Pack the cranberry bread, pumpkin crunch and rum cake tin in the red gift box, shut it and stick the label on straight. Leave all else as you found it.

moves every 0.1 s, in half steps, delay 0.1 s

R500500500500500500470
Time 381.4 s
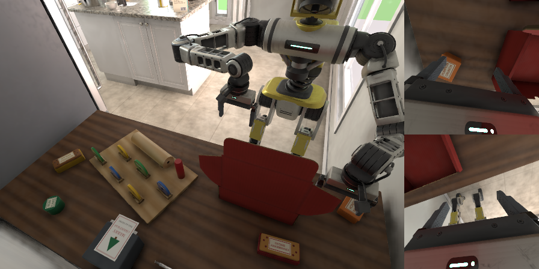C545 R522633400500600500414500550110e475587454 L592658328500600500414500550110e644630370

R498490499495500503500
R498474496488500508500
R495448493474500515500
R495420490459498523500
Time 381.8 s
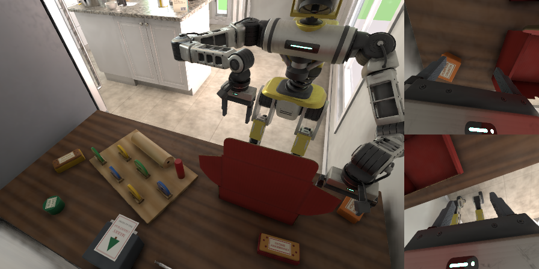C545 R522629400496600493414500550080e475586455 L592658328500600500414500550110e644630370

R494410489454498526500
R495420490461500524500
R495446493474500515500
R498474496488500508500
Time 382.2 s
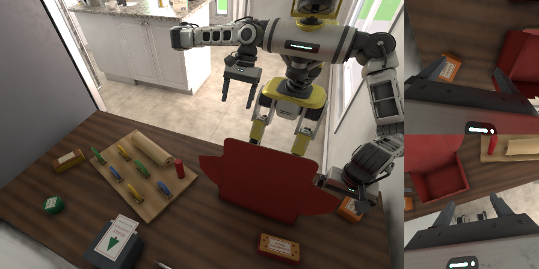C545 R521612398479591463413500550080e474577458 L592658328500600500414500550110e644630370

hold
hold
R499500502 L497498500500500500467
R490504515504500498500 L486490507e497490492
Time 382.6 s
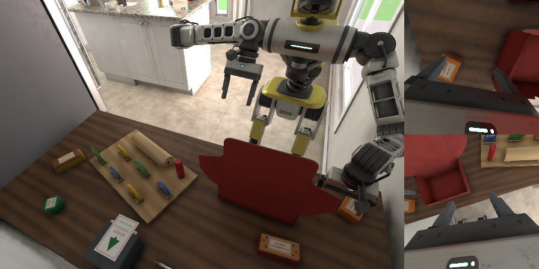C545 R521610397477589461413500550080e474576458 L592658328500600500414500550110e644630370

R478508534508500494500 L471478515e493478483
R458514564518500489500 L446456525e480460472
R441518589526500485500 L425438538e465444464
R432522603531500482500 L419430551e459434465
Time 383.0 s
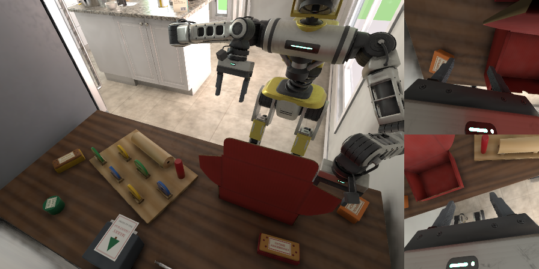C545 R514612408482594470413500550080e471578467 L583651332500600500414500550077e642626366

R430522606531500482500 L422428562e457434470
R432520605530502484500 L432430576e460436476
R437518597527502484500 L439432585e460438482
R454512571520500489500 L447434592e458442487
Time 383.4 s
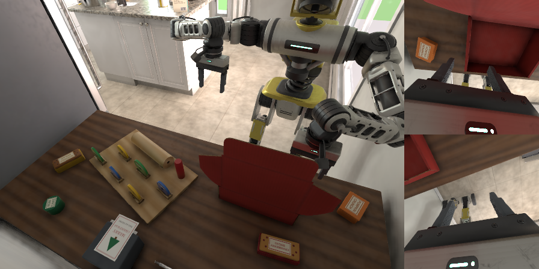C545 R499616430495600491413500550080e469582493 L567636347500600500414500550077e633611359

R472508545514500493500 L449434596e453434491
R487504521 L450434597e453420493
L451436596e450406499
L456444584e456414505
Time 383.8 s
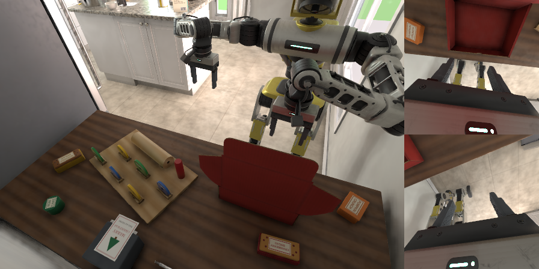C545 R493618439500600500413500550080e471583505 L556621368500600499414501550077e623596357

L465456565e461428511
L479474540e479452509
L490488518e493472505
hold
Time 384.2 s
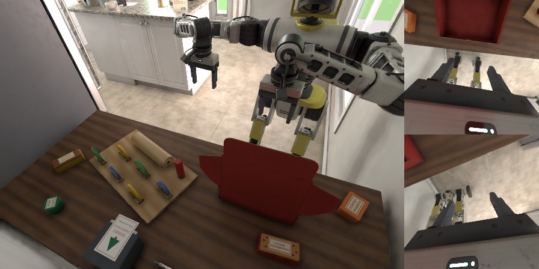C545 R494618439500600500413500550080e471583505 L549613380500600500414500550077e615580359

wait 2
L500500500
B500500499
B503500492
B508500478
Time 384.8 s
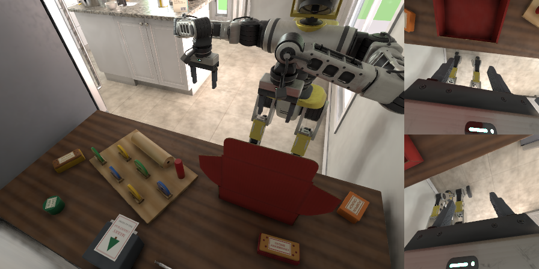C545 R494618439500600500414500550080e471583504 L549613380500600500414500550077e615579359

B514500462
R497500500 L497502500 B519499448
R499500502501502498500 B523498439
B525498432
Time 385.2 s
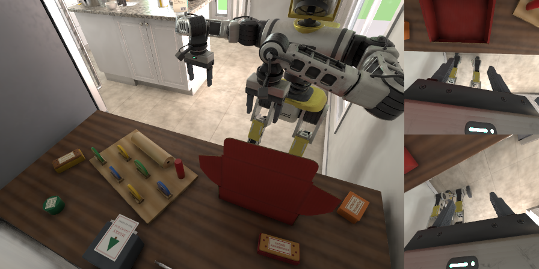C545 R488618445500600500419500559080e473583513 L537613381500600500419500559077e600579353

L497500500 B526499430
B525499431
B523499437
B519499446
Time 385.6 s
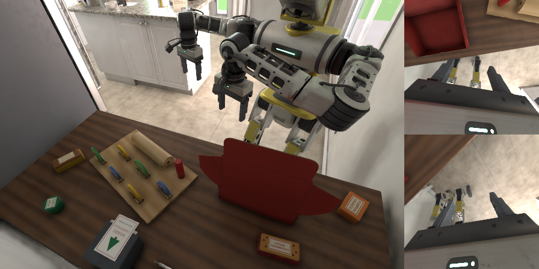C545 R479618459500600500434500575080e478583529 L514613387500600500433500575077e570579346

B515499458
B510499472
L503500500 B504500488
R500500497500498500500 L504500498
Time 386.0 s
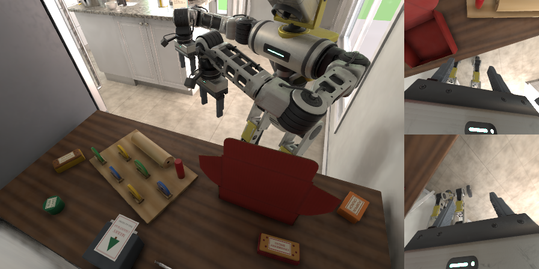C545 R475618470500600500445500583080e483583539 L499613393500600500444500583077e550579345

hold
hold
L497500500
hold
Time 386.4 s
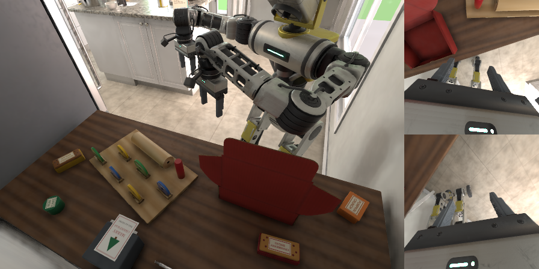C545 R475618470500600500444500583080e483583538 L500613393500600500444500583077e550579345

hold
L504484493500502500500e505482497
L509464484500504500500e519454490
L515434468500508500500e536422486
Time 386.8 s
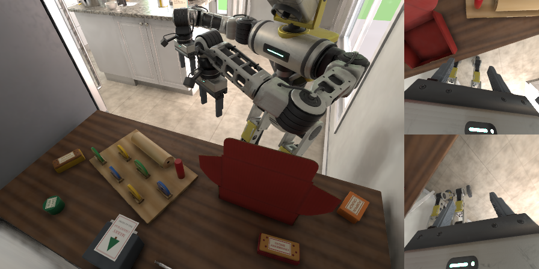C545 R475618470500600500444500583080e483583538 L500612392500600500445500583077e550578345

L522408456500512500500e550400488
L526400446500514500500e563396491
L528408437500516500500e568410495
L531430421500520500500e569440488
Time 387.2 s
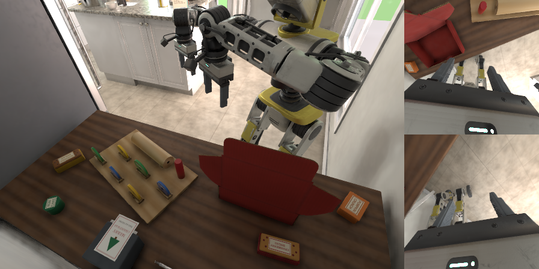C545 R475618470500600500444500583080e483583538 L504594383500600500452500588077e561558342

L534454405500524500500e569468478
L538478392500526500500e570486474
L540492384500528500500e569502470
L541498379498530499500e563508473
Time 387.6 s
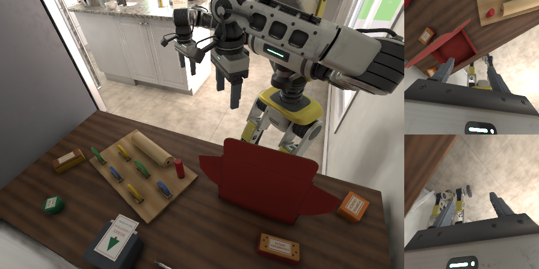C545 R475618470500600500444500583080e483584538 L512583364499600500467500594077e576549338

L541502379498530499500e555512476
L541502379498530499500e550510482
L541500379498532499500e542508486
L541500379500532500500e532512488
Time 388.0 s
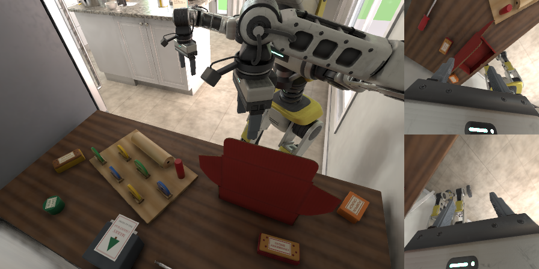C545 R475618470500600500444500583080e483584538 L521583337500600501489499599077e589552333

L538504382499530502500
L536516394497528500500
L535534411498524499500
L531564440498518499500
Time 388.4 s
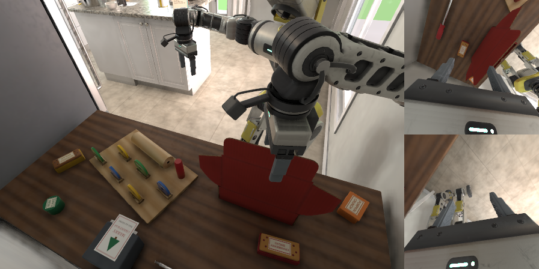C545 R475618470500600500444500583080e483583538 L530584312500600501511499599077e595556330

L526590464497514500500e538538483
L524610481499510502500e546542484
L524620494500506500500
L523624498500504500500
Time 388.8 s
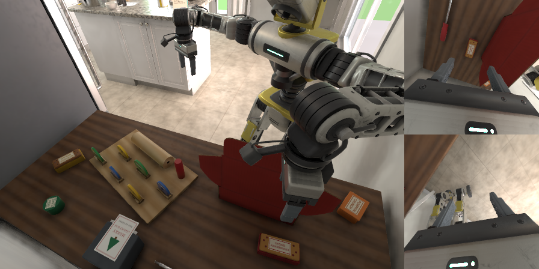C545 R475618470500600500444500583080e483583538 L536603303500600500522500597077e602564326

L521626500500504500500
L523624498500506500500
L523622498500506500500
L520612499500504500500
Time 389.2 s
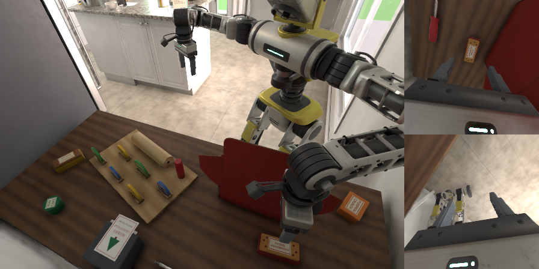C545 R475618470500600500444500583080e483583538 L541630302500600500526500597077e610575324

L517596499500504500500
L511562499
L506530500
L501510498
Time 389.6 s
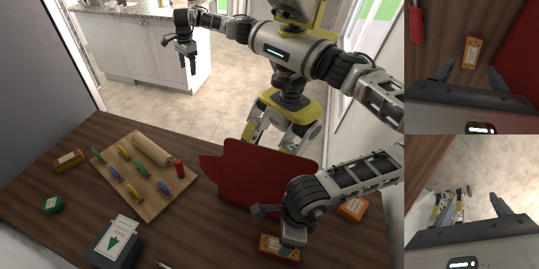C545 R475618470500600500444500583080e483583538 L545651302501600500529500596077e612582324

hold
L500500500
hold
L500502500500500500497
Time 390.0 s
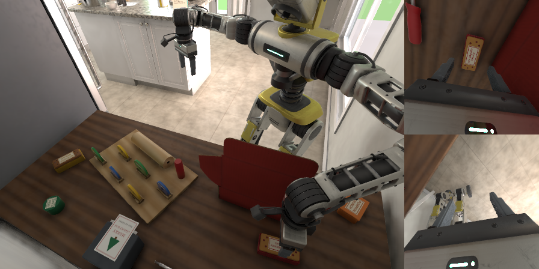C545 R475618470500600500444500583080e483583538 L545652302500600500529500596077e612582324

L503518500
L504540498500500500497
L504560498e490508499
L506572500500500500497
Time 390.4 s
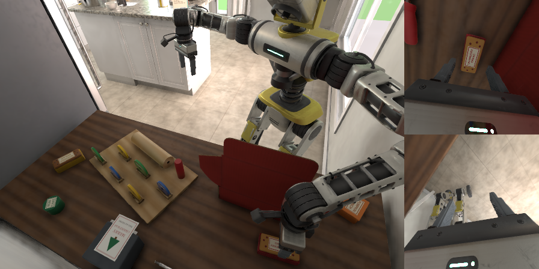C545 R475618470500600500444500583080e483583538 L546658302500600500529500596071e612584324

L503570500
L503564500500500500497
L500546500
L500528500499500502497
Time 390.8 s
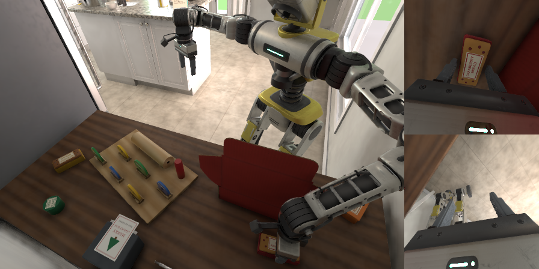C545 R475618470500600500444500583080e483583538 L546673302501600500529500596065e608587323

L500512500
L500502500500500500497
hold
L500500500500500500497
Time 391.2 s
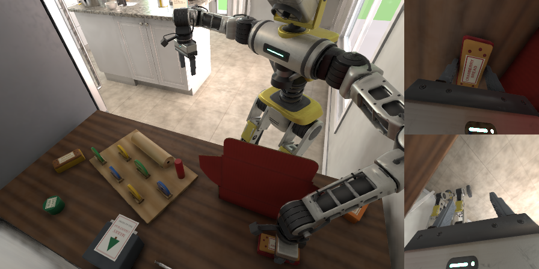C545 R475618470500600500444500583080e483583538 L546675302500600500529500596059e608588323

L500500500
L500500500500500500497
hold
L500496500500500500497
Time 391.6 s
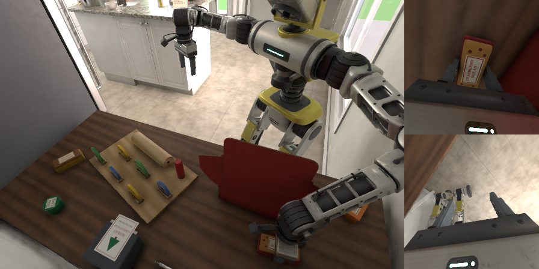C545 R475618470500600500444500583080e484583538 L546675302500600500529500596054e608589323

L500482500
L500460500
L500424500
L500394500
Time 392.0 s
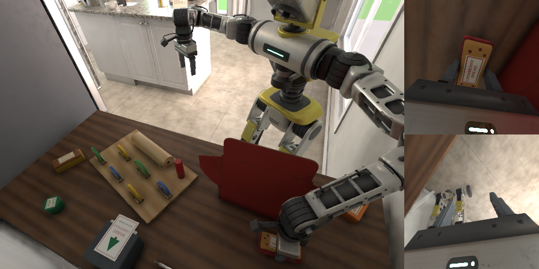C545 R475618470500600500444500583080e483583538 L547669302500600500529500596053e609587323

L497378500e520462504
L496372499500498500500e510458504
L491372498501496498500
L489372498501494498500
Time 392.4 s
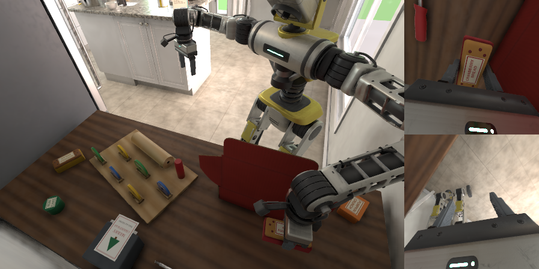C545 R475618470500600500444500583080e483584538 L546642301500600500528500596053e614580324

L486374498500492500500
L486374498500490500500
L484374497500490500500e471452506
L483374498500490500500
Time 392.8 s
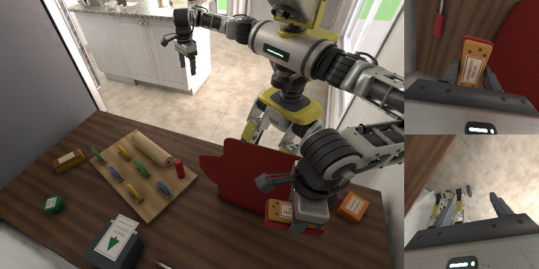C545 R475618470500600500444500583080e483583538 L543615301500600500522500598053e611573325

L485378503500488500500
L485388511500484500500
L485412532500474500500e474454515
L486438556500462500500e493456518
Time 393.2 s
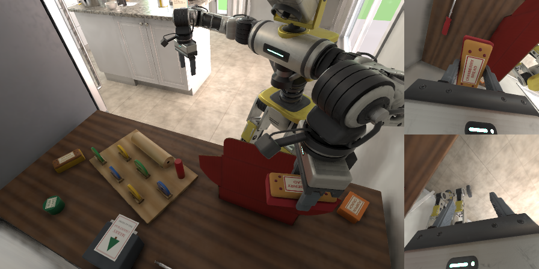C545 R475618470500600500444500583080e483583538 L540589303500600500510500599053e603562327

L489466580500450500500e507468514
L489488599500440500500e512482508
L489498607500436500500e508486507
L488500611500434500500e501482508
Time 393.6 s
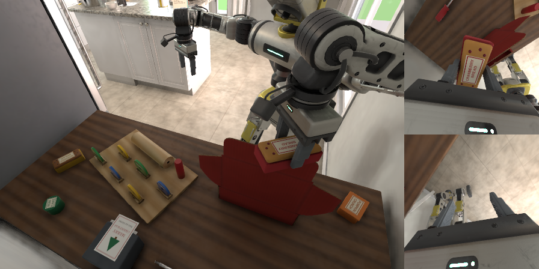C545 R475618470500600500444500583080e483583538 L537583321500600500471500596053e603555330

L487500613503434500500e495476512
L488504611503434500500e491472513
L487516600502440501500
L488534585502448501500
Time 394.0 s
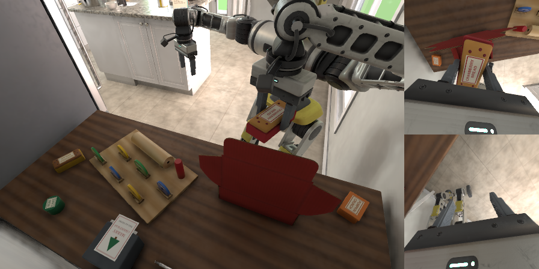C545 R475618470500600500444500583080e483583538 L534583345500600500430500571053e602550332

L486562559502462501500
L485590535501474498500
L484612515501484498500
L486622504502490501500
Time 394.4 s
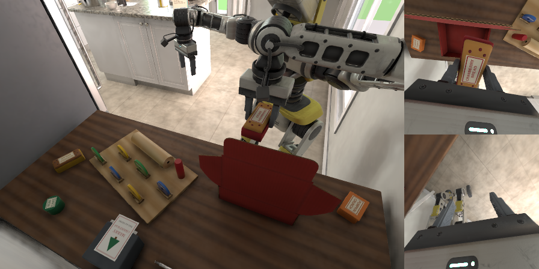C545 R475618470500600500444500583080e483583538 L531599356501600500414501550053e599550332

L486626501502492501500
L486626501502492501500
L486624501500492500500e472536489
L489614501499492502500e468532494
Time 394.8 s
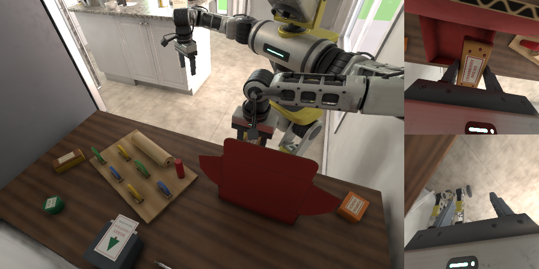C545 R475618470500600500444500583080e484583538 L528627356500600500410500544053e594560328

L492588501499494502500e476530495
L494558500e481522497
L496528499500498500500
hold
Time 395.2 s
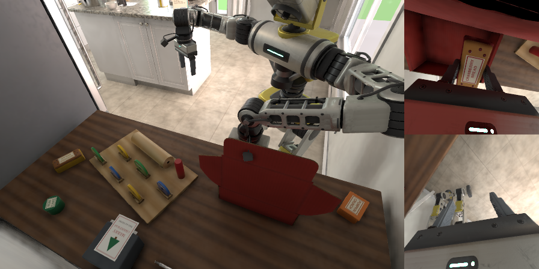C545 R475618470500600500444500583080e483584538 L526644357500600500409500541053e588566327

hold
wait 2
L500516500
L500536500
L501560498
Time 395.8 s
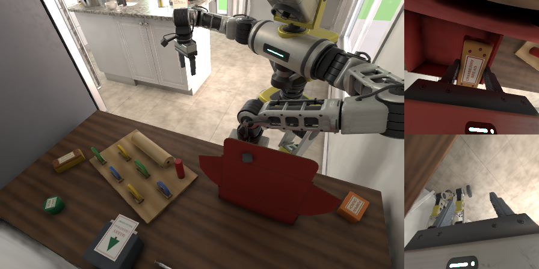C545 R475618470500600500444500583080e483583538 L526645357500600500409500541053e588567327

L501576498
L500586500
L500588500e481554497
L500572500e486550498
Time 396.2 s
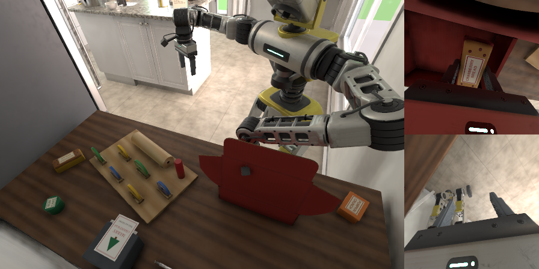C545 R475618470500600500444500583080e483583538 L526661356500600500409500541053e583574326

L500550500e489530501
L500528500
L500514500
L500504500
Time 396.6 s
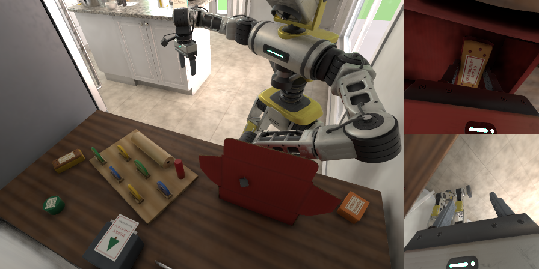C545 R475618470500600500444500583080e483584538 L526674356500600500409500541053e581582326

hold
hold
hold
L500500500500500500514
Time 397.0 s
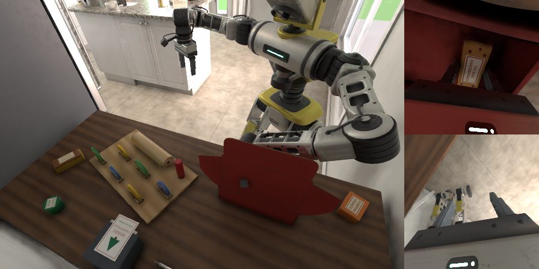C545 R475618470500600500444500583080e483584538 L526674356500600500409500541053e581582326

hold
hold
hold
L500484500
L500458500
